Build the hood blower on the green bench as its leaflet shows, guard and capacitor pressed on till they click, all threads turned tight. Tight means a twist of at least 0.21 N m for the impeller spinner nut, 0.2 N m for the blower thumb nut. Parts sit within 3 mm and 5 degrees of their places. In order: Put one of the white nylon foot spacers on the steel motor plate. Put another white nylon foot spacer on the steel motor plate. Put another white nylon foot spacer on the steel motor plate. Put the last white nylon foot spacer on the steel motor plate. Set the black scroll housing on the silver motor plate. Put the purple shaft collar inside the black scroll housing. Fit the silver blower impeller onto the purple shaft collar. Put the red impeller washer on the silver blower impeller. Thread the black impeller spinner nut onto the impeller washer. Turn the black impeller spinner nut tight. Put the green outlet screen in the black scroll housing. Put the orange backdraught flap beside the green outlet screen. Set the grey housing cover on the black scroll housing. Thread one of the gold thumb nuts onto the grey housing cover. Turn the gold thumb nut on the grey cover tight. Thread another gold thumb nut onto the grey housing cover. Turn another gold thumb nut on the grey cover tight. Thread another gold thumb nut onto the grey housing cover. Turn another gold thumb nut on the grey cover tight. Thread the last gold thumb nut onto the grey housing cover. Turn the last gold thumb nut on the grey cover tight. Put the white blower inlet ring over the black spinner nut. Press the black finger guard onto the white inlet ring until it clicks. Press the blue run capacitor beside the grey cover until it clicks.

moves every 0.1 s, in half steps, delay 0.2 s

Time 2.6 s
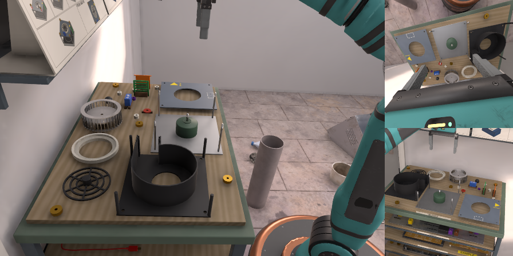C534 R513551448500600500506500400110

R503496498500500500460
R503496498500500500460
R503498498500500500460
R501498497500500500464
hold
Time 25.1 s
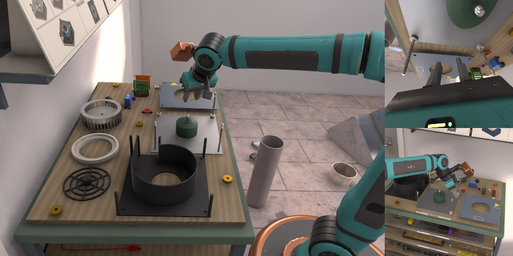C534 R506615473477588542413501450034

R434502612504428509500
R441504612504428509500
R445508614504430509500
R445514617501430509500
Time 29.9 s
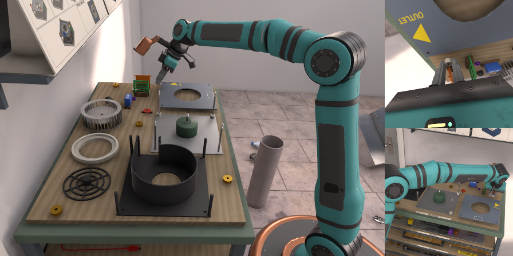C534 R475623519454589498504500400017

R573452381
R570458376
R568462373
R565464372
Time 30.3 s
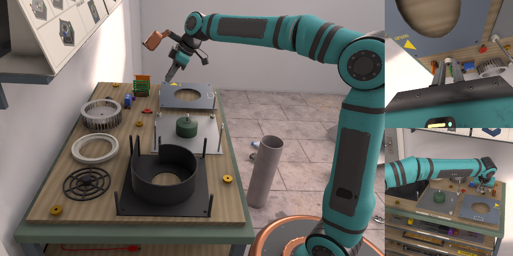C534 R487613502453588499504500400017

R565466372
R565466372
R567468371
R567470371
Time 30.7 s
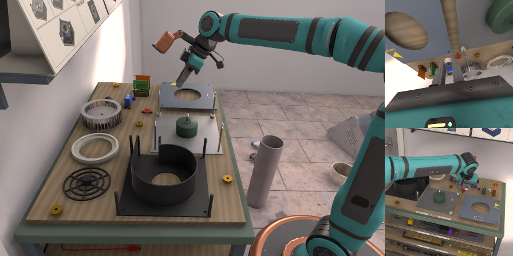C534 R498607479453588499504500400017

R566474369
R568476370
R570480372
R573486374
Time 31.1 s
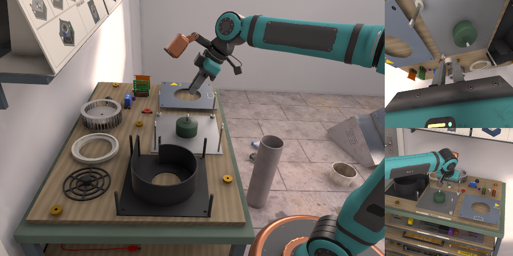C534 R510602457453588499504500400017

R572494380
R568504394
R558512413
R541518438
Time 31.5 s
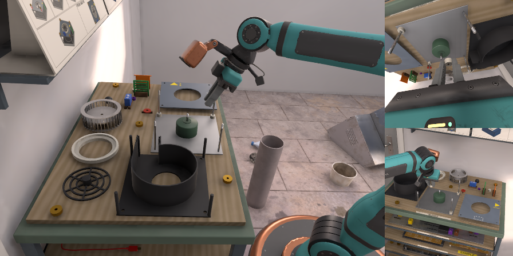C534 R522600434453588499504501400017

R528518458
R516512480
R507504493
hold
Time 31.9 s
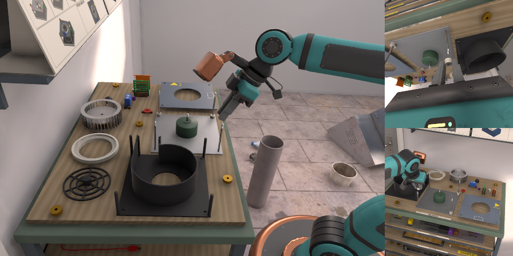C534 R530602422453588498504500400017

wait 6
R501500502
hold
hold
hold
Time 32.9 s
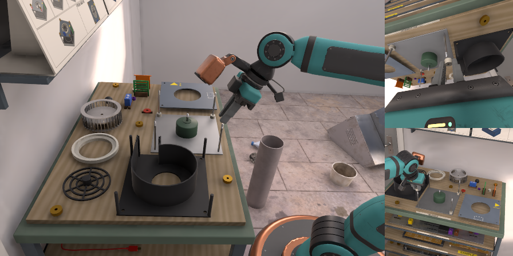C534 R531603421454589498504500400017

hold
R502502503
R503506505
R502508503
R503510501
R503510501
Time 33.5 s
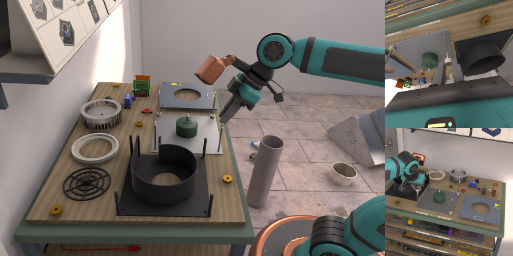C534 R531604421454589498504500400017

R503510501
R501510502
R500508500
hold
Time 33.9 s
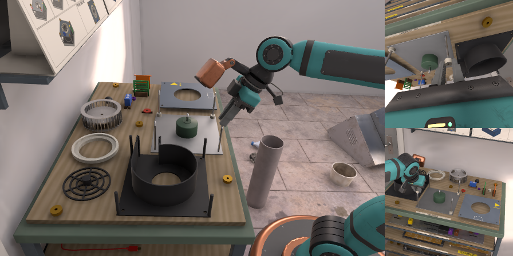C534 R531606422454589498504500400017

R502502499
hold
hold
hold
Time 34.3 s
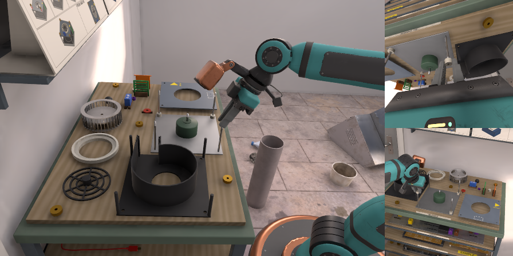C534 R531608421454589498504500400017

R503522501
R503548501
R501574502
R500582500
R500584500
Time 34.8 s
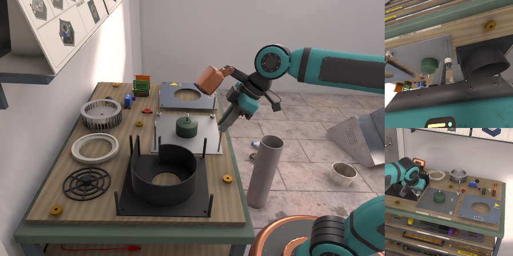C534 R531613422454589498504500400017

R502576499
R503558501
R503538501
R503520501
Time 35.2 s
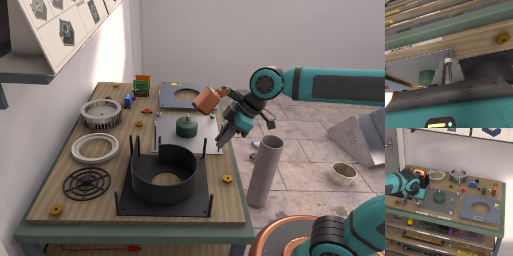C534 R531627422453589498504500400016

hold
hold
hold
R500498500500500500510
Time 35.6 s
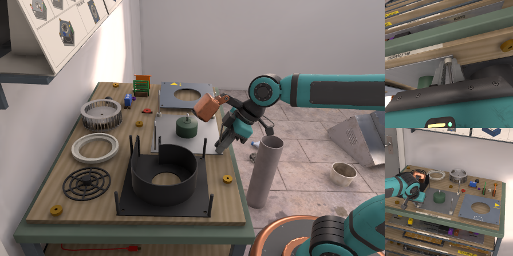C534 R531631422453589498504500400016

hold
hold
R503498501
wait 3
R513476499
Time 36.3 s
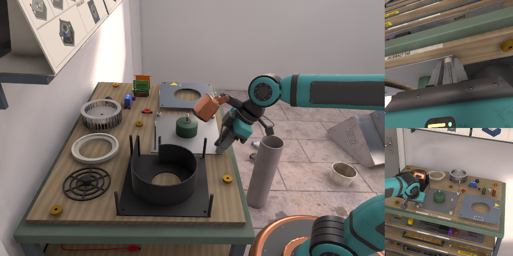C534 R531631422454589498504500400026

R524452501
R534436502
R535436506500500500508
R530444524501498497500
R519452547501492494500
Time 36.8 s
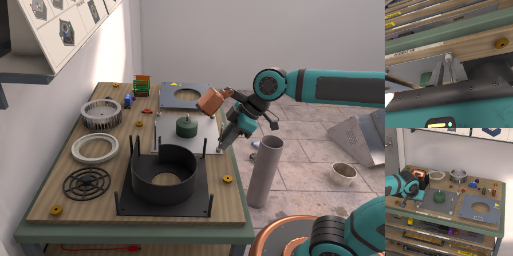C534 R534625422454589498504500400026

R494456580501484494500
R469458603501476494500
R443464618502470496500
R428470620504464500500
